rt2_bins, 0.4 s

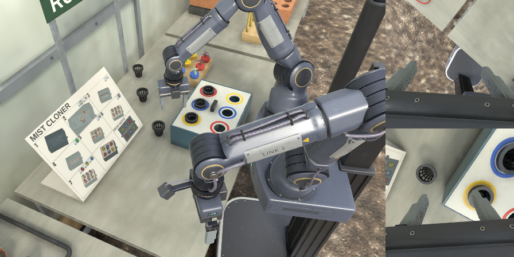R 486 -139 171, 2 -5 -100, -93 -37 0, 73. L 321 401 325, 0 0 -100, 35 -94 0, 110. Base. Camera 312 792 1025, 7 -69 -72, -99 -13 3

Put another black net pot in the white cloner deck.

0 175 129 88 120 124 149 85 128 128 128 128 128 128 0 128 128 128
